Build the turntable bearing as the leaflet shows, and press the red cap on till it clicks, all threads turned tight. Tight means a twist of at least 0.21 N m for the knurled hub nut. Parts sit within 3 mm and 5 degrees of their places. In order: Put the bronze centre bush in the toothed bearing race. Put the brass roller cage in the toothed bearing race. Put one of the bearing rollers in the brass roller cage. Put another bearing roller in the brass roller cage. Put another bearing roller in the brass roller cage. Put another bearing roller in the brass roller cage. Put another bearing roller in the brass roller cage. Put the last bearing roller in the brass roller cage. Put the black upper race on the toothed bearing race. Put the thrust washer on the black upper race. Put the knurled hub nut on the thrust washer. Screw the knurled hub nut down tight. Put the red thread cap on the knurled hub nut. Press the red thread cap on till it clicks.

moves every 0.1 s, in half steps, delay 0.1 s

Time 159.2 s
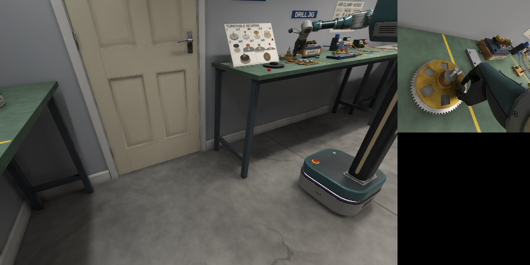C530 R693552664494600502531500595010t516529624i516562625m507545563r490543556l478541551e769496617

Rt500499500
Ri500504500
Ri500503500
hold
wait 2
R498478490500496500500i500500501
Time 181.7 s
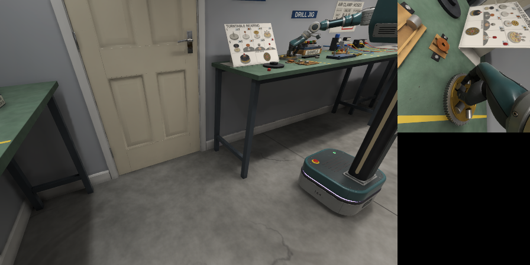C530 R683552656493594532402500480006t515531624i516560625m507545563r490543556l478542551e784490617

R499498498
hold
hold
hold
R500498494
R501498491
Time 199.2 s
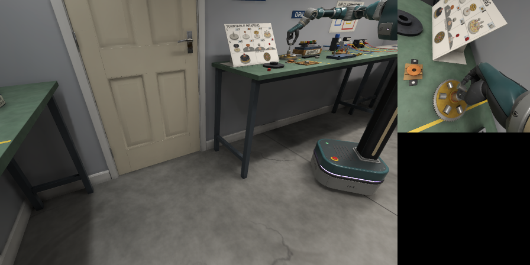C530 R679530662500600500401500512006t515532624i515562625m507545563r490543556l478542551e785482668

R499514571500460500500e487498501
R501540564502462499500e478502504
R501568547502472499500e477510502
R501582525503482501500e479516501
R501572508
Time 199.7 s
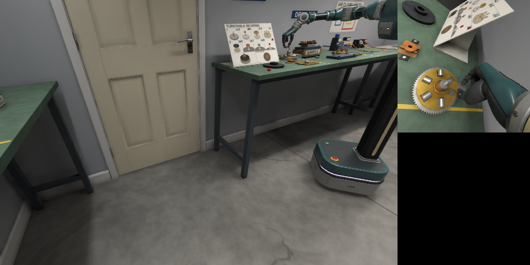C530 R679540678500600499401500483006t515532624i515562625m507545563r490543556l478542551e782483668

R502550499
R503524497500500500500
R503508497
hold
hold
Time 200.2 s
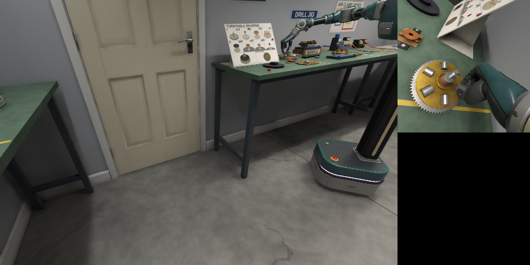C530 R679549679500600500402500481006t515532624i515562624m507545563r490543556l478542551e781485668

hold
hold
hold
R500496496
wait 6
R503500497497498499500
R503504497490498497500
R503506497488498496500
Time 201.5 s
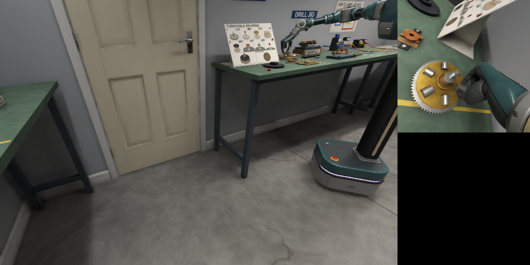C530 R679549679500600498402500480006t515532624i515562624m507545563r490543556l478542551e780485668

R501506497491500499500
R500506496
R500508496
R501508497
R501508497
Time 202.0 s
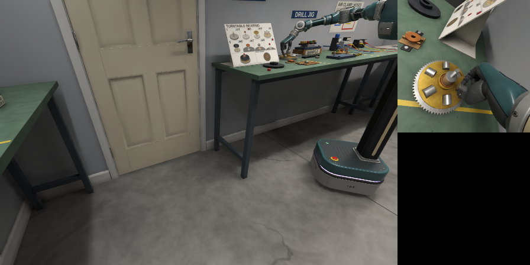C530 R679552679501600493402500480006t515532624i515562624m507545563r490543556l478542551e779486668

R501506497
R501498497
hold
hold
hold
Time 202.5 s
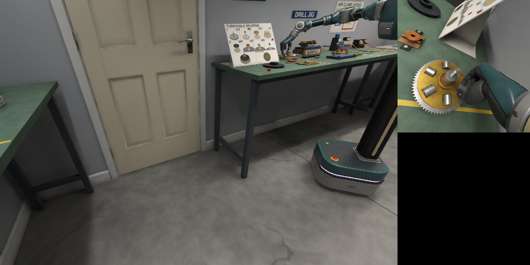C530 R679552679501600493402500480006t516532624i515562624m507545563r490543556l478542551e779486668

hold
hold
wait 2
R499498498
R500498500
R500498500
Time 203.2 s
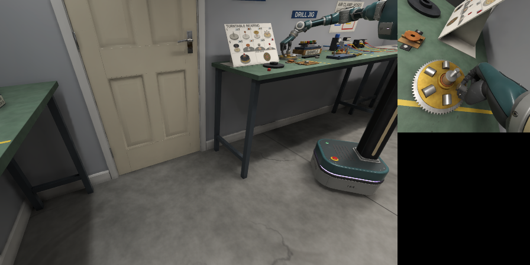C530 R679552679501600493402500480006t516532624i515562624m507545563r490543556l478542551e779486668

hold
hold
Rt500510497i501491497
Rt500503499i500497499
Rt500499500i500501500
Rt500499500i500501500
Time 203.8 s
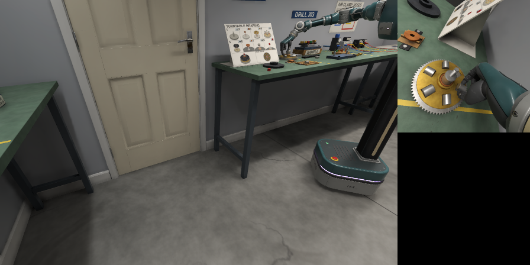C530 R679552679501600493402500480007t515532624i515562625m507545563r490543556l478542551e778486668

Rt500498500i500501500
Rt500498500i500502500
Rt500496500m500500502r500499502l500499501
Ri500503500m500498506r500496504l501498505
Rt500497500m500499504r500499505l500499504
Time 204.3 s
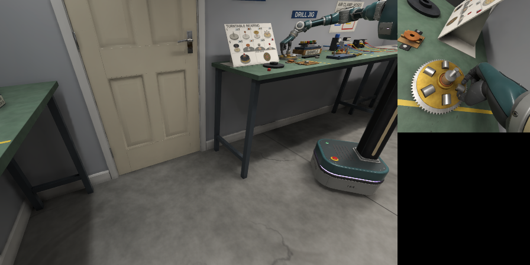C530 R679552679501600493402500480012t515528624i515565625m507545563r490543556l478541551e778486668

Rm500498505r500499503l501498504
Ri500501500m500498504r500501504l501499504
Ri500501501m500499504l501499504
Rr500501503
R501494497m500501502r500500502
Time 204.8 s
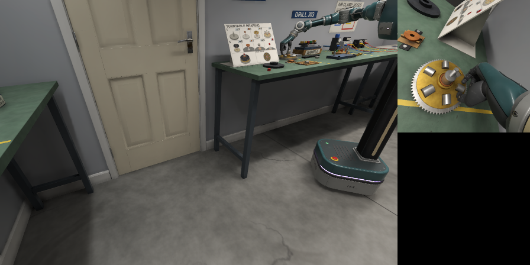C530 R679552679501600493402500480014t515526624i515568625m507542571r490541563l479539558e778486668

R501476497
R501452497502502499500m500501502r500499501
R502426493r500499501
R503408484500506500500t500499501i500501500l500500501
R504406464500514500500
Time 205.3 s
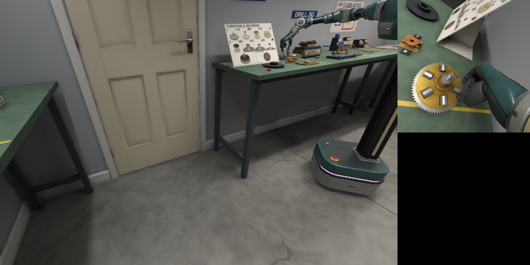C530 R679544679501600494402500481015t515526624i515568626m507543574r490541565l479539559e780484668

R507418444502524499500t500499500
R507450427502532499500
R508480420502536499500
R509506415502538499500
R509516415502538499500
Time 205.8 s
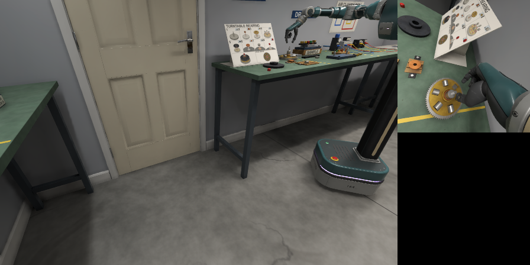C530 R680528665500600495400500502017t515524624i515569626m507544574r490540566l479539560e786482668

R509522415502538499500
R507522416502538499500
R507520416502538499500
R507520416503538501500
R509520415503538501500
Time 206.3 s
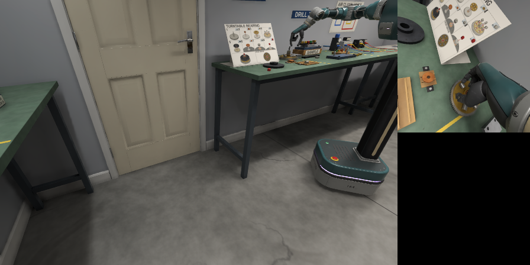C530 R682533645500600497406501534017t515524624i515569626m507544574r490540566l479539560e783482668

R509520415500538500500e427494500
R507520416500538500500e414494494
R507520418502538499500e403498487
R509522417501538497500
R509520415501538497500
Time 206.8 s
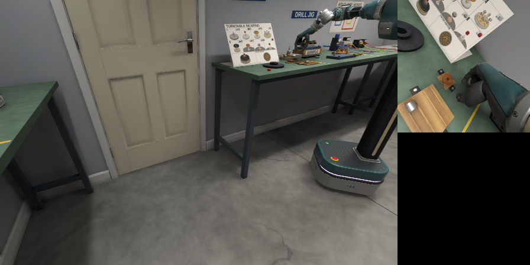C530 R684538624499600499422500563017t515524624i515569626m507544574r490540566l479539560e763482667

R509522415501538497500
R507522416502538499500e385520450
R507522422502534499500e393502444
R507522433501530497500e409486445
R505524457499520498500e442480460
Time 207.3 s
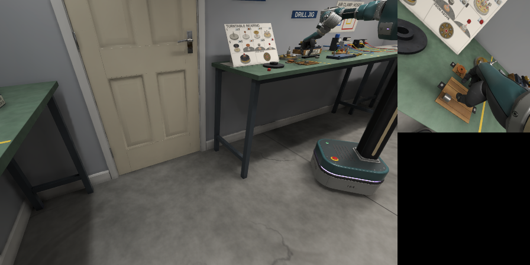C530 R685544604500600500447499585017t515524624i515569626m507544574r490540566l479539560e734486656

R502526478500510500500e468480478
R502518493500504500500
hold
R501500497
hold
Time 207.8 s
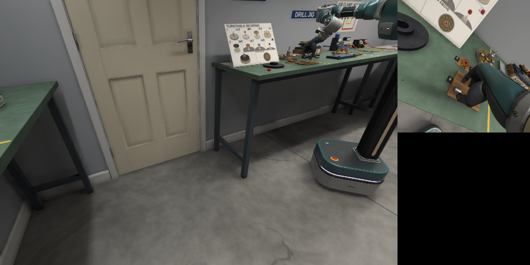C530 R686549598501600501455500589017t515524624i515569626m507544574r490540566l479539560e725483650

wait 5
R501502497
R503506497e498494501
R503510497e498490501
R503510497499498503500e499484498
R503510497e499488498
R504510499
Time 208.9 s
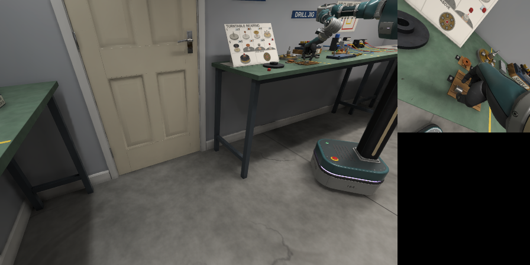C530 R686551598500600500455500589017t515524624i515569626m507544574r490540566l479539560e725481649

R502510499
R501512497
R501512497
R501512497
R501510497
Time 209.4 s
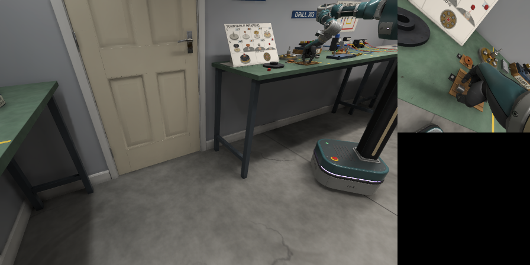C530 R686554598500600500455500589017t515524624i515569626m507544574r490540566l479539560e724481649

R501510497
R501510497
R501512497
R501498497
R501498497
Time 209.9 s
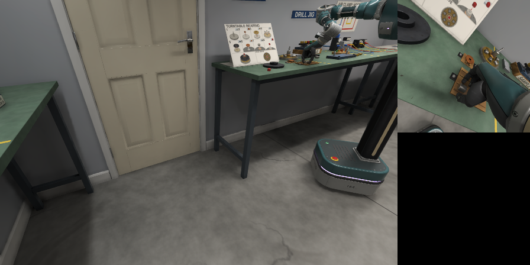C530 R686556598499600500455499589017t515524624i515569626m507544574r490540566l479539560e724483649

hold
hold
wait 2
R501496497i499500499
R501494497499502498500t500503500i499496499
Rt500505500i500495500
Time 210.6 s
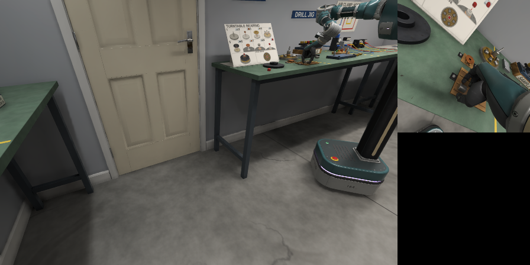C530 R686556598500600500455500589017t515524624i515569625m507544574r490540566l479539560e724483649

R499496498
Rt500504500i500496500
Rt500504500i500495500
Rt500504500
Rt500502499i500497499
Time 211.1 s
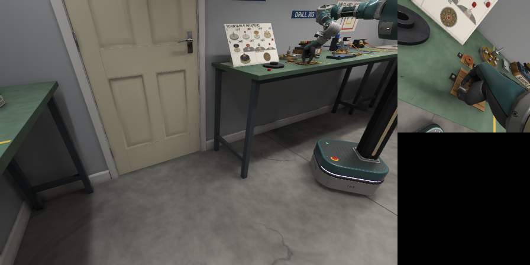C530 R686555598500600499455501589008t515530624i515563625m507544574r490540566l479539560e724483649

Rt501508497i502492497m500500498r500500498l500501498
Rt501514496i502486495m500500497r500500497l501500497
Rt501515495m500500497l501500497
Ri502486496m500500497r500500497l501501497
Rm500500497r500500497l501500497
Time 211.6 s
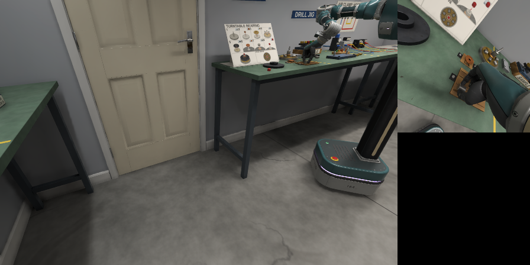C530 R686555598500600500455501589005t515532624i515561625m507544571r490540563l479539557e724483649

Rt502513496i503485495m500500497r500500497l500500498
Rm500500497r500500497l500500498
hold
Rm500500497r500501497l500501498
hold
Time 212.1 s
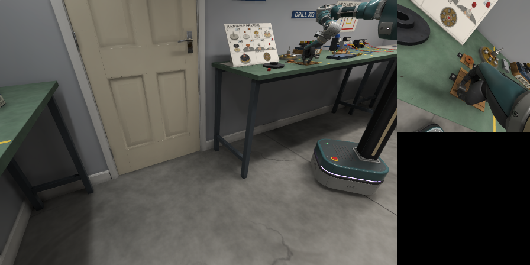C530 R686555598500600500455501589005t515532624i517561625m507544567r491540559l479539554e724483649

R502500499i501486495m500500497l500501498
R502502499m500501498r499501499l500501499
hold
hold
R501478502502496499500m500500499r500502499l500501499
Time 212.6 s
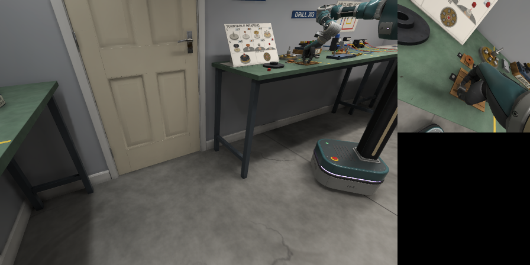C530 R686555598500600500455501589006t515532624i515561625m507545563r490542556l478541551e724483649

R500458506502490499500
R496454519501480502500
R495466532500470500500
R493476539500462500500e573472545
R492482541500460500500e578478543
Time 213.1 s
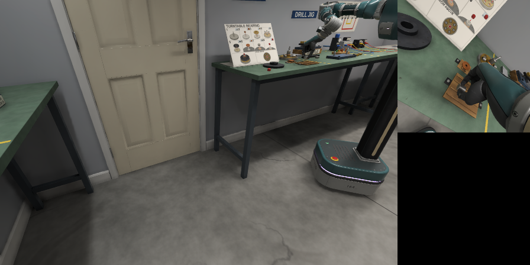C530 R685547603501600500441500581006t515532624i515561625m507545563r490543556l478542550e735476656

R491486540500460500500e578486537
R491488540500460500500
R491490540500460500500
R492488541501462502500
R492490541501462502500
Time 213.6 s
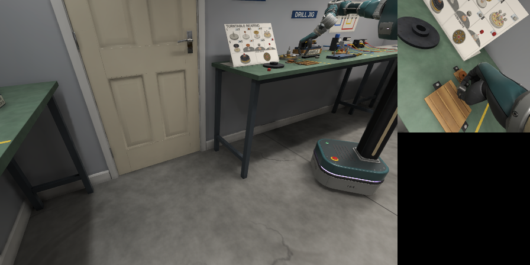C530 R683544613501600500419501558006t515532624i515561625m507545563r490543556l478542550e751474663

R491490540500460500500
R491488540500460500500
R491488540500460500500
R492488541500460500500
R492488541500460500500e548498503
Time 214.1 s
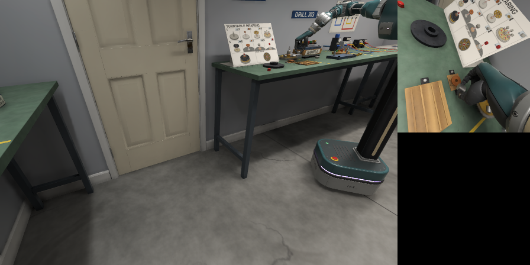C530 R681542624501600500404501527006t515532624i515561625m507545563r490543556l478542550e769475667

R491488540501460502500e539496502
R491488540501460502500
R493490539502460499500
R494490541502460499500
R491488540500458500500
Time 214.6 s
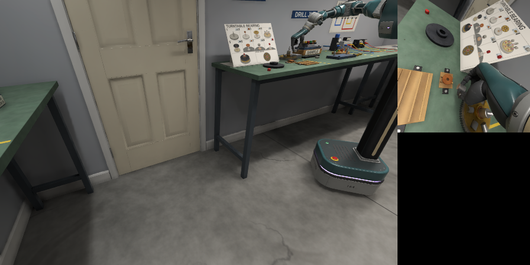C530 R678539635501600500400501492006t515532624i515561625m507545563r490543556l478542550e777475668

R491488540500458500500
R493490539500460500500
R493490539500460500500
R493488539500460500500
R491488538501458502500
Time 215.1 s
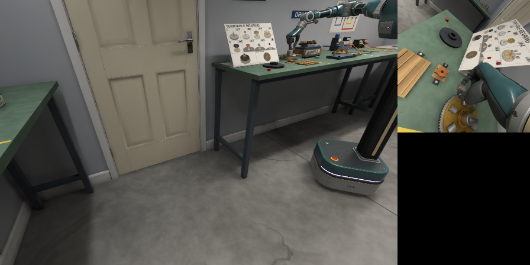C530 R676537646501600500409501458006t515532624i515561625m507545563r490543556l478542550e777476668

R493488537501458502500
R493488539500460500500
R493488539502460499500
R491490540502460499500
R491490540500460500500e443498492
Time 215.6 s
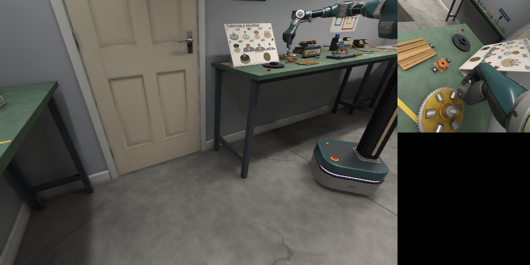C530 R673534657500600500429500429006t516532624i515561625m507545563r490543556l478542550e769476668

R491492540500460500500e440496488
R491502540500460500500
R493518537502460499500
R495548532502468499500
R498568522500478500500
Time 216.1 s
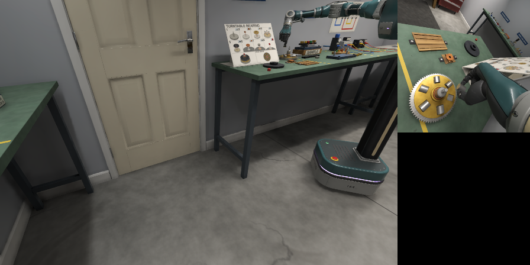C530 R671535667500600500458500409006t516532624i515561625m507545563r490543556l478542550e754477665

R502568510500488500500
R501550502
R501524497
hold
hold
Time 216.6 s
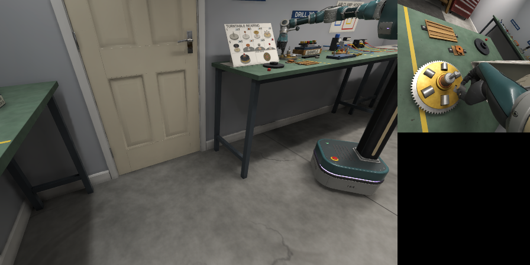C530 R670548671500600500468500405006t516532624i515561625m507545563r490543556l478542550e747484662

hold
Rt501513496i503485494
hold
hold
hold
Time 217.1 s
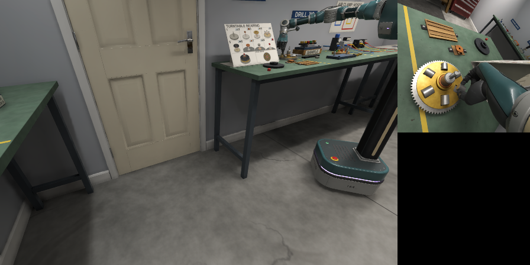C530 R670548671500600500468500405006t515532624i516561625m507545563r490543556l478542550e747484662

hold
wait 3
R503500497499500496500
R501504497496498489500
R500508496497498486500
R500510496
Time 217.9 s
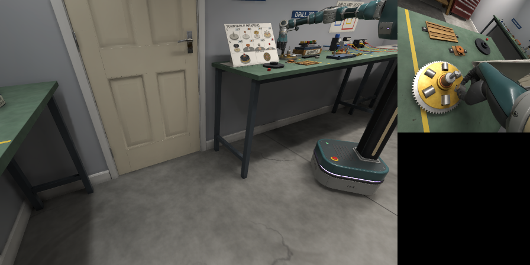C530 R670549671505600498469500405006t515532624i516560625m507545563r490543556l478542550e745484661

R503510497
R503508497
R501508497
R501510497e487502494
R503508497
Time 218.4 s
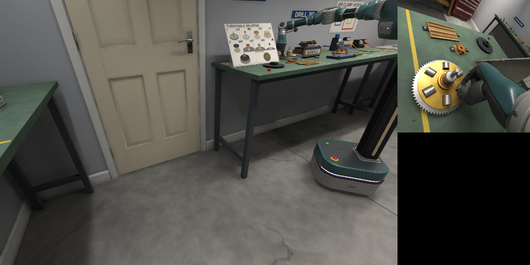C530 R670552671507600498469500405006t515532624i516560625m507545563r490543556l478542550e742486660

R503496497
Rt503514496i502487495e502512499
hold
hold
hold
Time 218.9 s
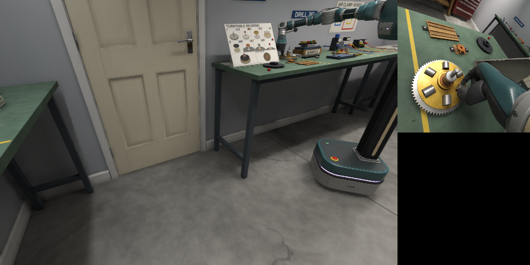C530 R670552671507600498469500405006t515531624i517560625m507545563r490543556l478542550e742487660

hold
R501498497498502501500
R497498499
R496498500
hold
R499500496
